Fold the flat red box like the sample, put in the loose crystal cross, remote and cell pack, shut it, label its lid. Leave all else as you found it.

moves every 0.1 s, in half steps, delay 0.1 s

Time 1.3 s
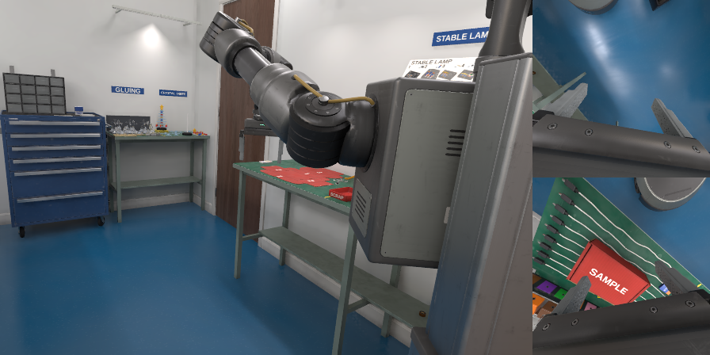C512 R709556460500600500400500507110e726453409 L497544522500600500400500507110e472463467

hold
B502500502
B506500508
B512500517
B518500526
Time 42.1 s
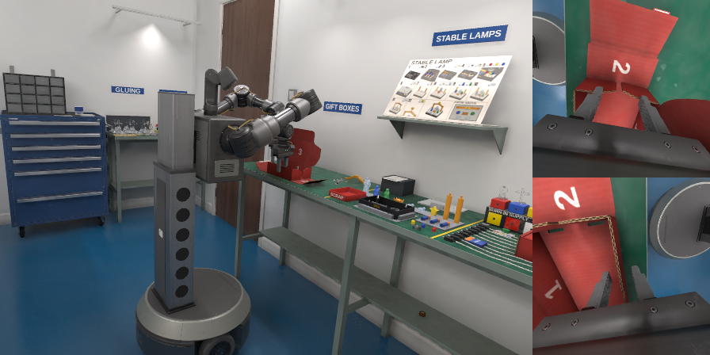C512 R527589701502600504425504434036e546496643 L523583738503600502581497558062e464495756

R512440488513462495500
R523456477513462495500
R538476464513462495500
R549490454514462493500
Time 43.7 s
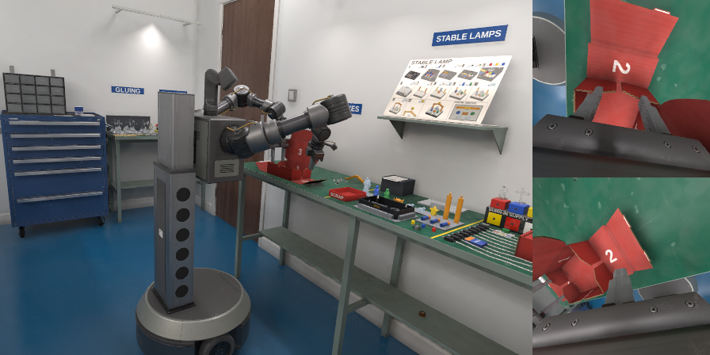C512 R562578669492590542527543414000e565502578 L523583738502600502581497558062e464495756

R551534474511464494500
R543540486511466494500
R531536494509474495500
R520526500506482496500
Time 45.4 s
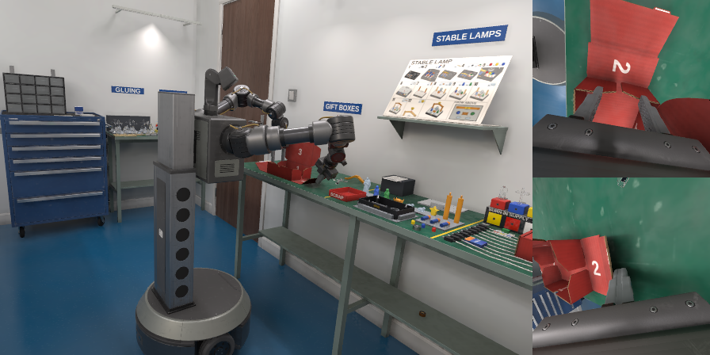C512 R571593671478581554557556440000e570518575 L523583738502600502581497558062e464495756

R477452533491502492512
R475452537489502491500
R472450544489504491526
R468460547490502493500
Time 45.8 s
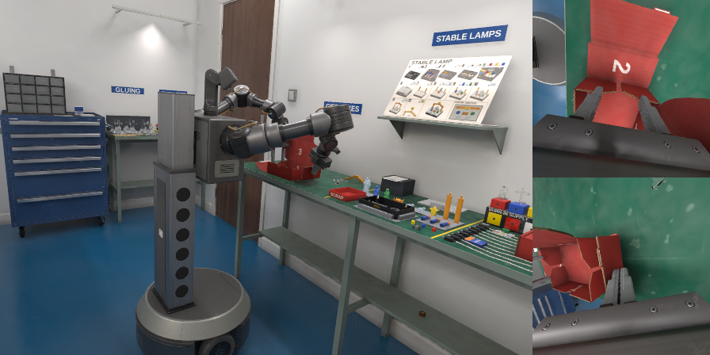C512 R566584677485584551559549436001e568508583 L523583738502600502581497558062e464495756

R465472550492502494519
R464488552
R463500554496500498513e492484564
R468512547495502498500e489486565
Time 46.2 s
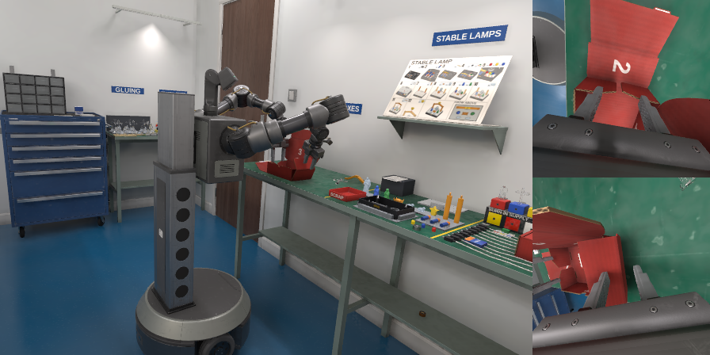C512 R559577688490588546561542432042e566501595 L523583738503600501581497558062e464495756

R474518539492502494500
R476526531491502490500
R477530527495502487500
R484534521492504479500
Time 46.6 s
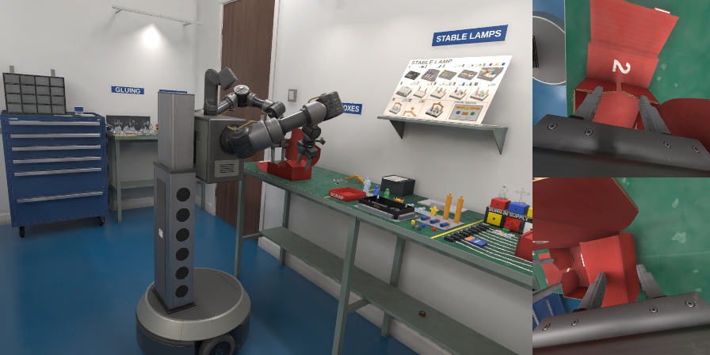C512 R553580696494591541561536430052e564498608 L523583738503600501581497558062e464495756

R497534516486508472495
R508532512482510466500
R513530510485512465485
R518532508487512466500
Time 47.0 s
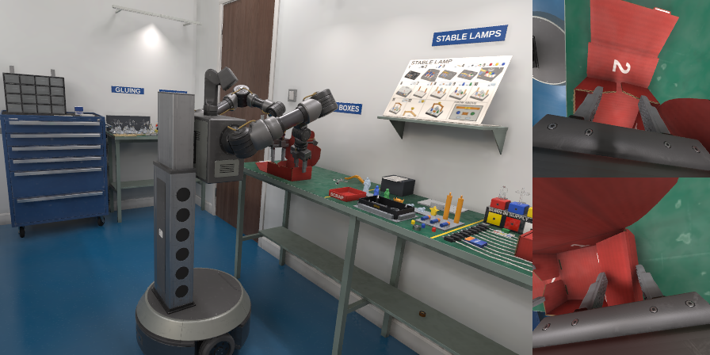C512 R551585699509593535563522425050e558496622 L523583738503600502581497558062e464495756

R519534511491510470490
R525530507502506470486
R527520508513502475490
R525518502514500484490e503508503
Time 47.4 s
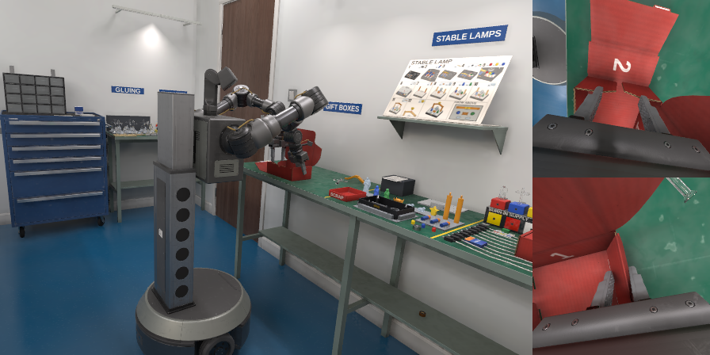C512 R555590700536589526559500419026e551495635 L522582737503600501581497558062e464495756

R523518497505502493490e505508498
R519516497501502498491e504508500
R513514499
R513512501501502498496
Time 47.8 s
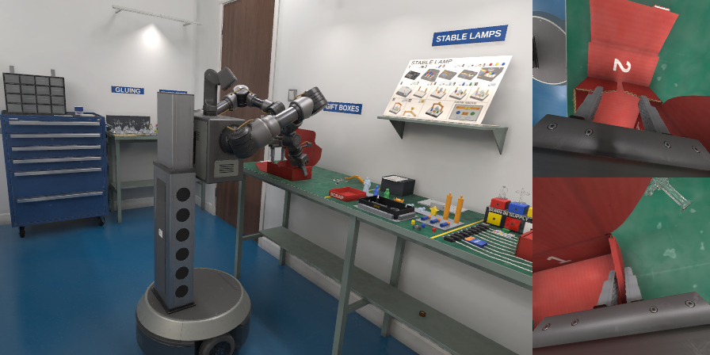C512 R558592699542585532560500420012e552495635 L522582738503600502581497558061e464495756

R511514500
R510524502
R510534502498502499500
R508542501 L501506503500506500500
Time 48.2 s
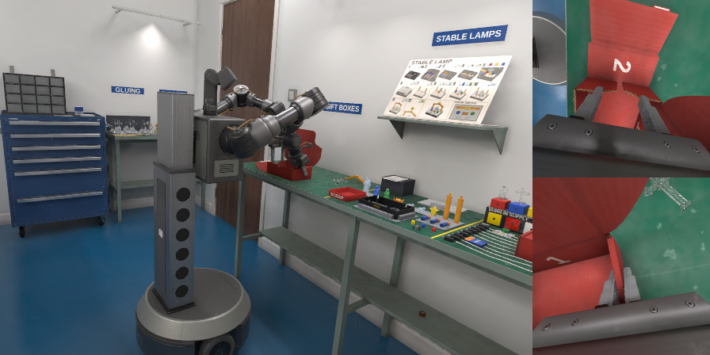C512 R558592699542585532560501420010e552496635 L522582738503600502581497558061e464495756

R506542501 L499498502499512497500
R506538501 L497484503501522494500
L496474505500530489460
R508522501 L493472510501536487460
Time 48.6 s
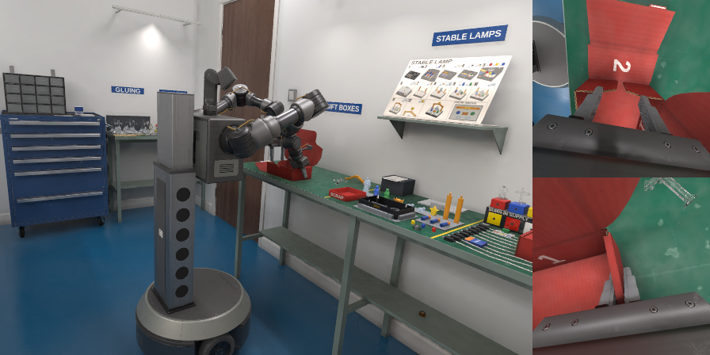C512 R558595699541586531559501420010e553498636 L521581737505600501586495552062e462494757

R508512501 L484478517501536487460
L474488524502538486460
L468494528500538485471
L466498529500538485500e432498545
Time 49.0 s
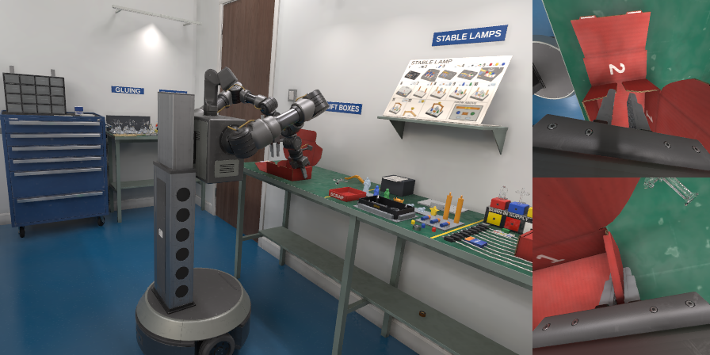C512 R558595699540586530560500420009e553498635 L518576740515599500595486528015e453491763

L466500529501538487500
L466500529501538487500
L466500529501538487500
L467500531502538486500
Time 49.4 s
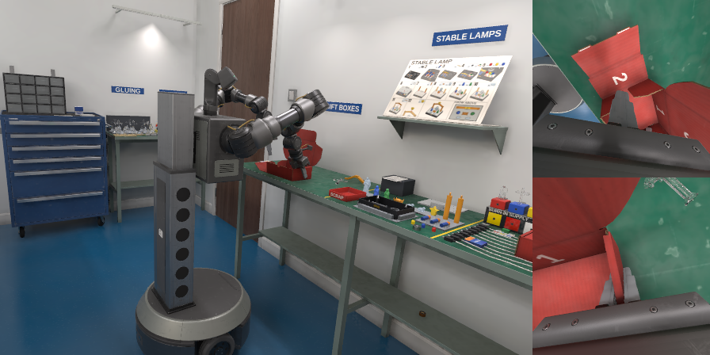C512 R558595699540586530560500420009e553498636 L510576746524597496597476502000e439491772

L470502533502538486500
L474508534501538487500
L479512539501538487500
L482514542501538487500e443528525
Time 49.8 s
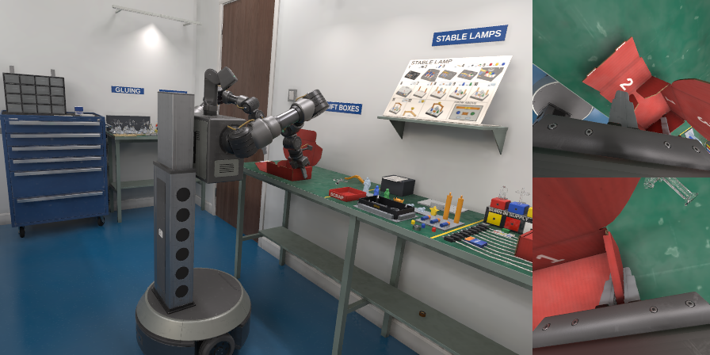C512 R558595699540586530560500420009e553498636 L504576752532594489591467476000e425495780

L484514541500538485500e447528522
L484516541502538486500
L485516539502538486500
L488522536501538487500
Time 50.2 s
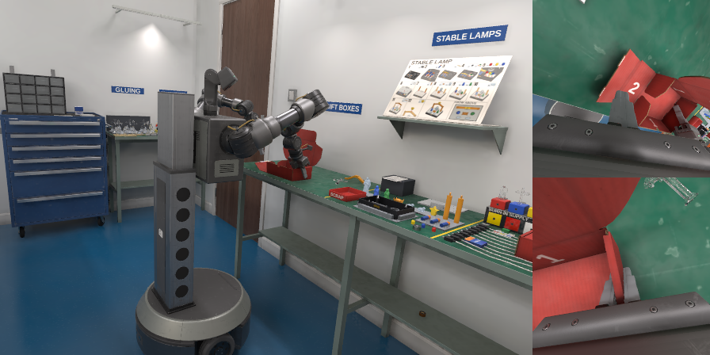C512 R558595699540586530560500420009e553498636 L500578760537591481577458452000e414501784

L495526531501538487500
L504532526501538487500e490546518
L509536519501534487500e500546515
L508530512500526489500e500528509
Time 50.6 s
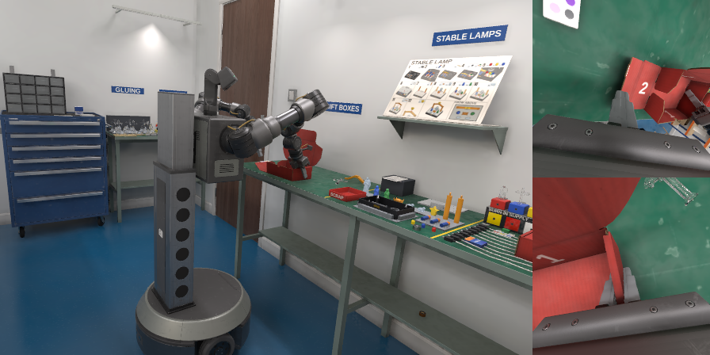C512 R558595699540586530560500420009e553498636 L498583766539588472558453433000e409509788

L506520507501516494500e503512503
R510510502 L505510502501508498500
hold
hold
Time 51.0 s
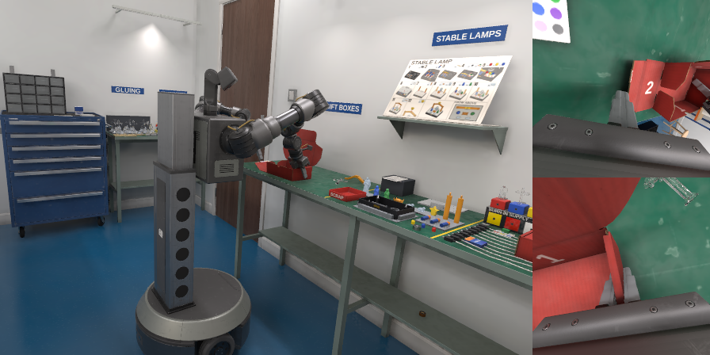C512 R558595699540586530560500420009e553498636 L499588768539586467546450426000e410513789

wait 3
L504502502
hold
L504502502
hold
hold
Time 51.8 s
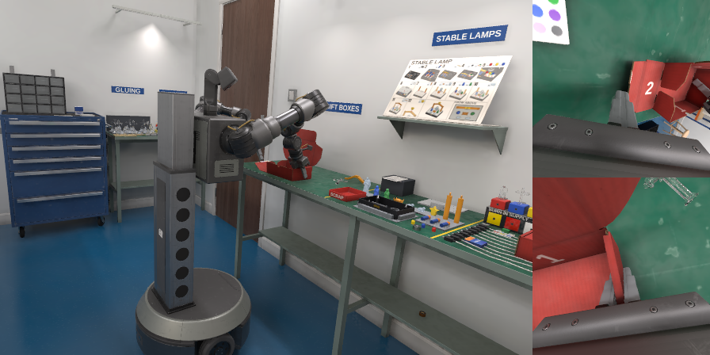C512 R558595699540586530559500420009e553498636 L499588768539586467546450426000e410513789

L502528495492500494500
L506550487486500487500
L516544474490500487500
L530514461500500491500
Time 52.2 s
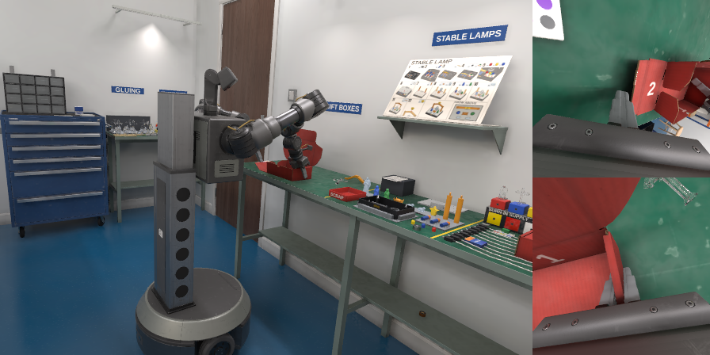C512 R558595699540586530559500420009e553498636 L500594766544581462543444429000e409518790

L539480451509500495500
L534460458512498497500
L528452466513498501500
L524454469510498507512e539448480
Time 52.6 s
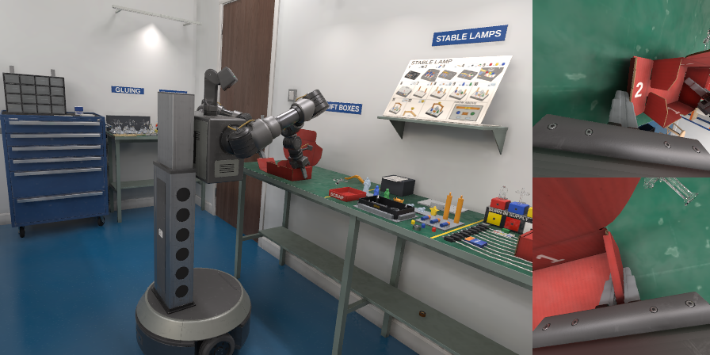C512 R558595699540586530559500420009e553498636 L506589758547582467541447426000e413517790

L529452464511498509500
L533452460511498509526
L537462455509498508500
L538474453508498506528
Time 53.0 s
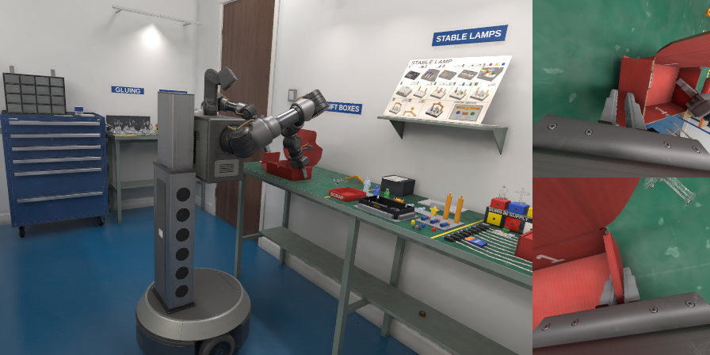C512 R558595699540586530560500420009e553498636 L512579751543587474546455423022e422506785

L541488450505498504500
L541502450503500503513
L536514457505500504500e559486471
L529520463508498506500
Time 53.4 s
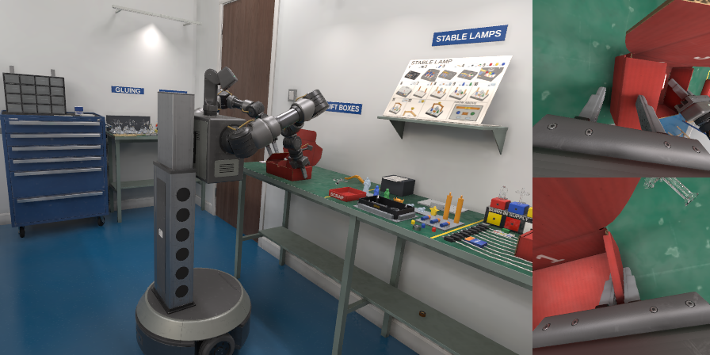C512 R558595699540586530560500420009e553498636 L519577742541589478547459422053e434501780

L523524468512496503500
L520532469514498502500
L518534479523496503500
L517534492530492507495
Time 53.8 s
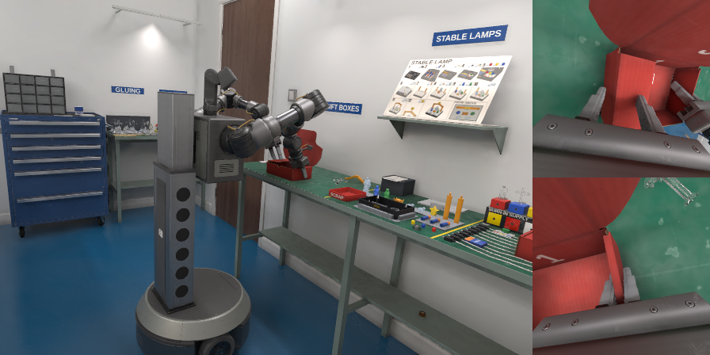C512 R558595699540586530560500420009e553498636 L523581735539591485550466420053e445499774

L515532505536490507500
L514534513537490505485
L512532518536488503500
R507510503 L513532515533490499490
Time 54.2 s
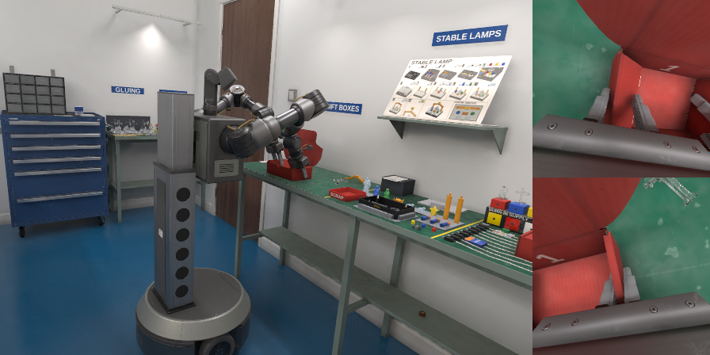C512 R558595699541586530559500419009e553498636 L526588736535593513557490418039e458495762

L514528523528494490486
L516522524521498481490e521508483
L511522525510500482490e505512502
L507520525504500491486
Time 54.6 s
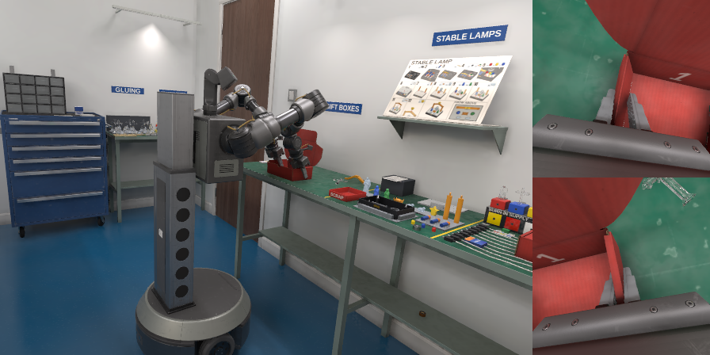C512 R559595699541586530559500419009e553498636 L527591739541586531560500420020e466495754

L505518519
hold
L507514510
L505516509
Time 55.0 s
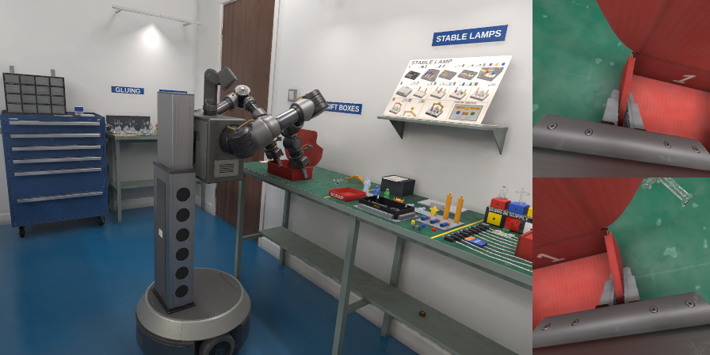C512 R559595699541586529558500419009e553498636 L527592741543585532559500420010e466495755

L505524509
L504532506
L502538505
R505512504504498495525 L502540505499498502525
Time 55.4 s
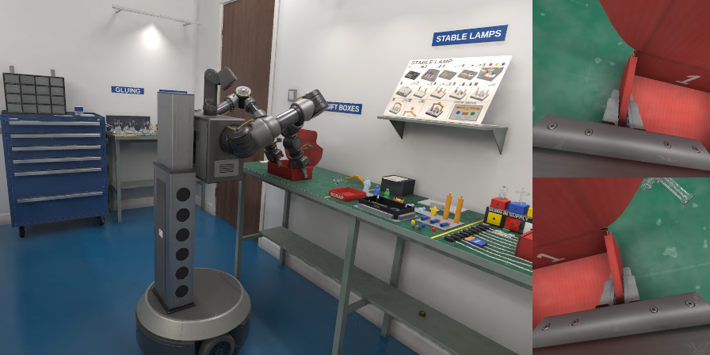C512 R559595699541586529558500419009e553498636 L527594741543584532560500420010e467497755

R503518508
R505526509502498495500 L503532508
R510534502493504490500 L500532515512494503500
R516536494486512483500 L494536524521488507500
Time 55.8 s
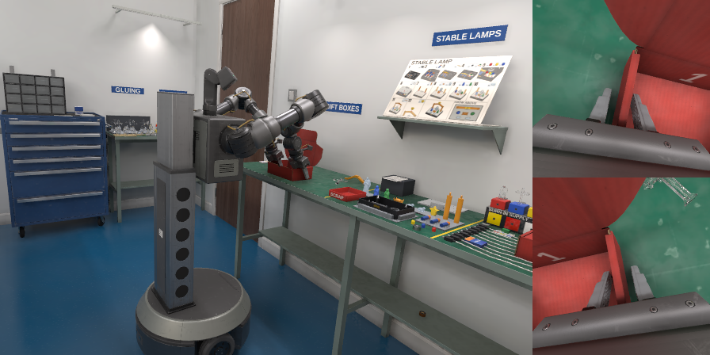C512 R558595699541586530559500419034e553498636 L527595741540586530560500420035e467498756

R515536496490512483500 L497538523520488504500
R513538501 L502540516514492497500
R510538507
R509532508505504489490 L508534512510498491489
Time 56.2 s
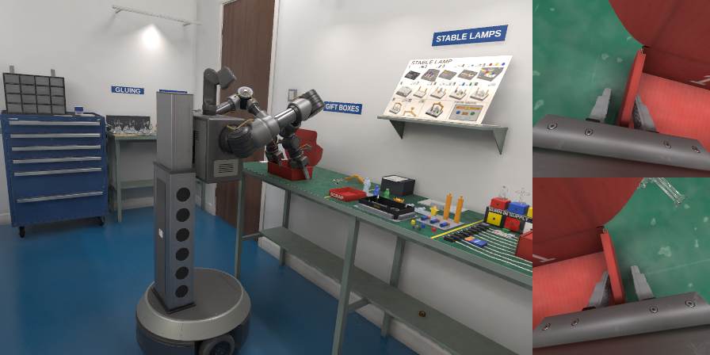C512 R559596697544587521556491418034e550498641 L525596742533587537563508423035e471498752

R504506515513498495500 L511508505502502486500
R501482522520492498500 L516484498494508480500
R503478519519494497500 L515480500497508481500
hold
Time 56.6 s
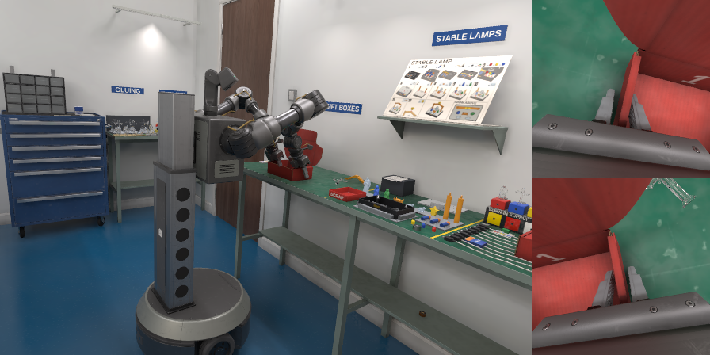C512 R559594700540587529560499420024e552498636 L527594742540587531561500420024e467498755

L502496501
R501498498
hold
R500500500501500498500
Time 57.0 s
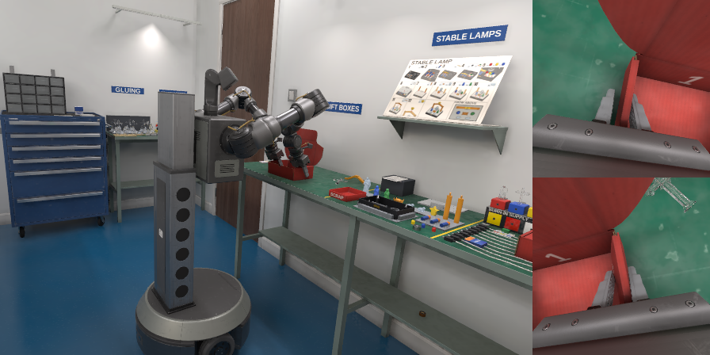C512 R559593700542585531560500420024e553497635 L528593742543585532560500420024e466497756

hold
hold
hold
hold
R500504500 L496502498
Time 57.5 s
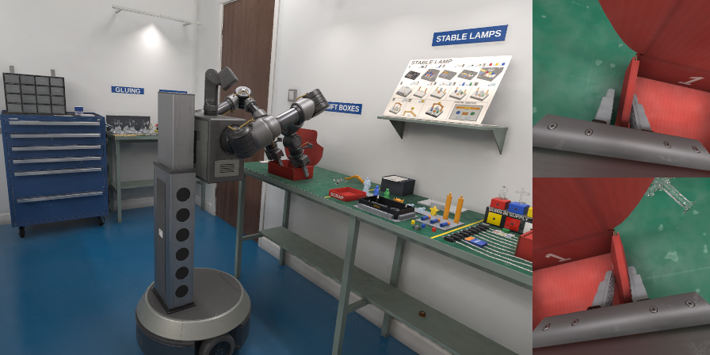C512 R559593700542585532560500420024e553497635 L528593742543585532560500420024e466497756

Re497496503
hold
hold
R520496498492506492506 L510498511508492506506
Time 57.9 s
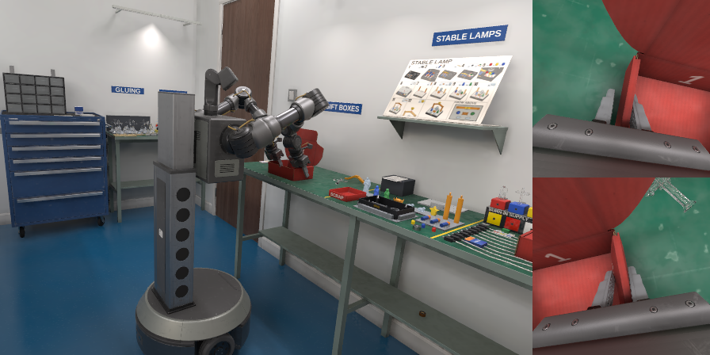C512 R559593700542585532560500420024e552496636 L527593742543585532560500420024e466497756

R541494496488512484500 L521496522516486509500e538492449
R540496493486514483500 L519496521519484511500
R523502493488512488500 L508500517516488509500
R510508498493506490500 L502508510512494503500
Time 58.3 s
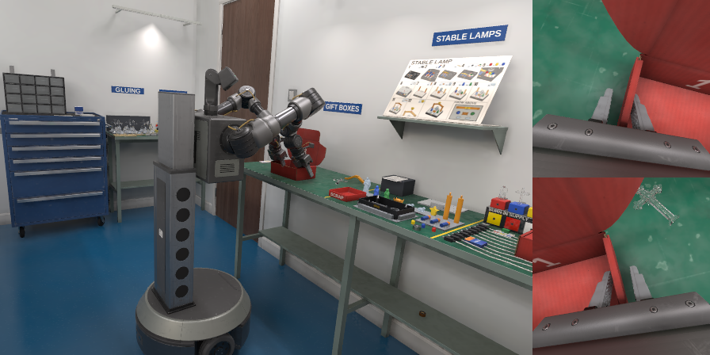C512 R565593700551583522554489416031e549496641 L530593745534583543566511426031e472496748

R505516502500502489500 L502518510508498497500
R507522505504500491500 L503524508508498492500
R508528506506500492500 L507530510508498492500
R510534507507500490500 L509536510508498492500
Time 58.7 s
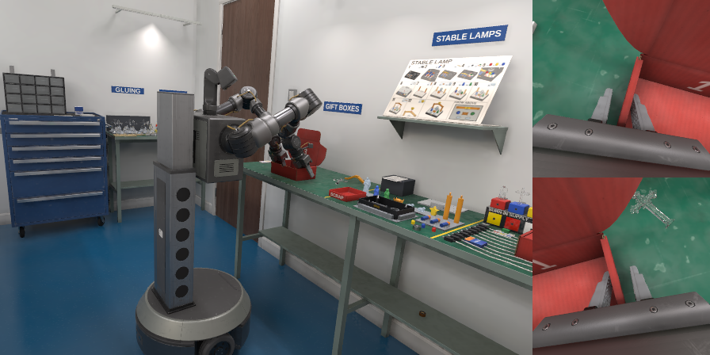C512 R566593700555581521552486415031e547497645 L531593746535581547567513427031e475497745

R512538507507500490500 L510540513508498491500
R512540507
hold
hold
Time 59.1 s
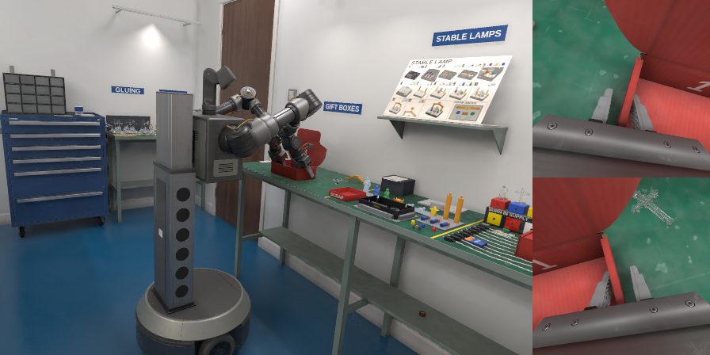C512 R566594700555581522552487416030e548498644 L531594746536581547567512427031e475498746

R515534506506502487500
R515534506
hold
hold
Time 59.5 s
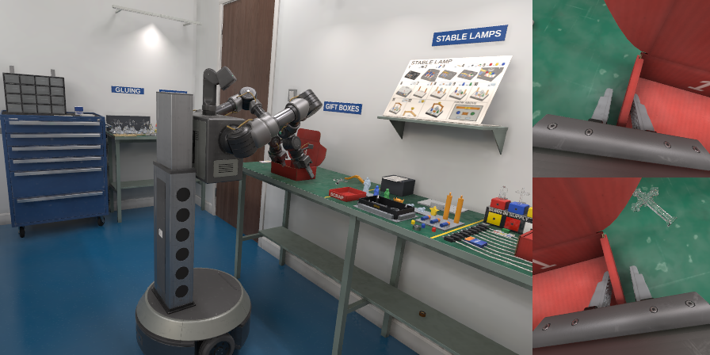C512 R566594700554581521552487416030e548499644 L531594746535581546567513427030e475498746

hold
hold
hold
hold
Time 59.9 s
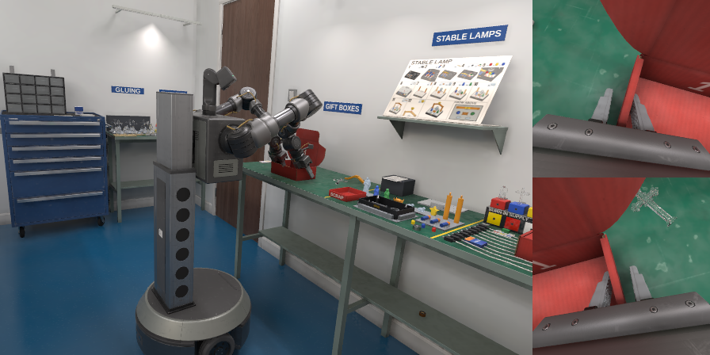C512 R566594700554581521552487415030e548499644 L531594746535581547567513427030e475498746

hold
hold
hold
hold
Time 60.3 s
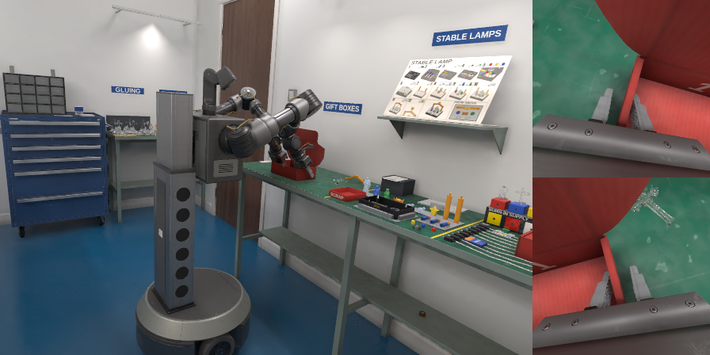C512 R566594700555581521552487415030e548499644 L531594746535581547567513427030e475498746

R511522505505500489500 L509524510508500492500
R509512504503498493500 L506514507505500493500
R505502502502498495500 L505502504504500495500
R504492502503498497494 L505492502502500496494
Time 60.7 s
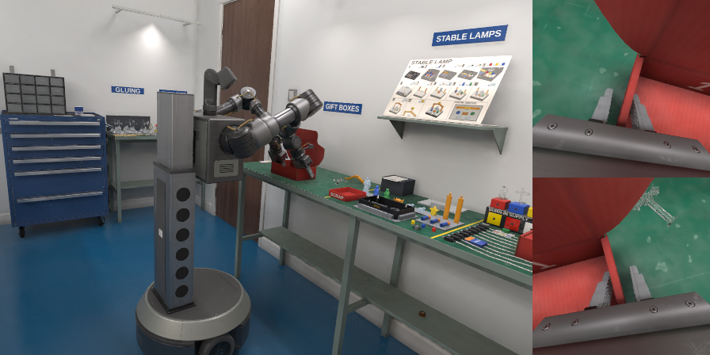C512 R566594700553582521553487416030e548498644 L531594745534582545567512427030e475498746

R505492509507494503500 L511494500496504494500
R503496512511490509500 L513498499488508493500
R503502514511488514500 L514500497484512491500
R500502515511488514500 L517502496484512491500
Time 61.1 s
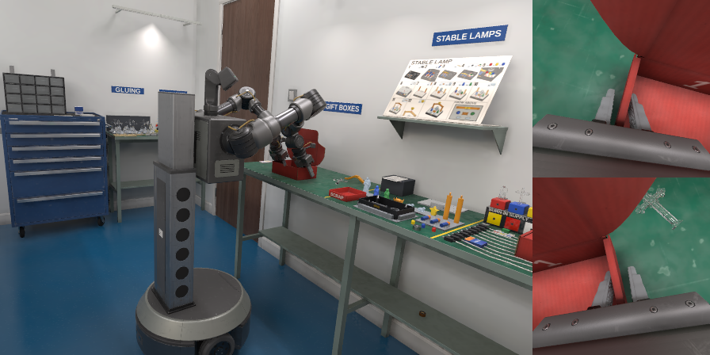C512 R567593701550583525556492418024e550497639 L532593745537584541565508425024e472497749

R501502512509492510500 L510502498489508495500
R500502504 L504502500
hold
hold
